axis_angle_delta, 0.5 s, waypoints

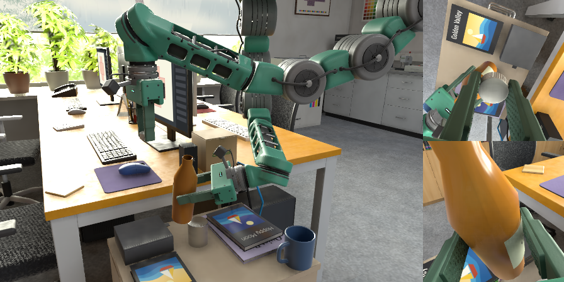R 456 -83 831, 69 -67 -26, -64 -74 21, 58. L 531 -105 982, 0 0 -100, -17 -98 0, 31. Base. Camera 889 515 1193, -64 -71 -29, -74 67 0

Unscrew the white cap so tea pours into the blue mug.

right position: -11.0 3.9 -2.9; rotation: -0.76 0.43 0.49 19.6; gripper: 4.9
left position: 0.3 0.0 -0.7; rotation: -0.31 -0.71 0.63 0.1; gripper: 0.0
base: 0.0 0.0 0.0
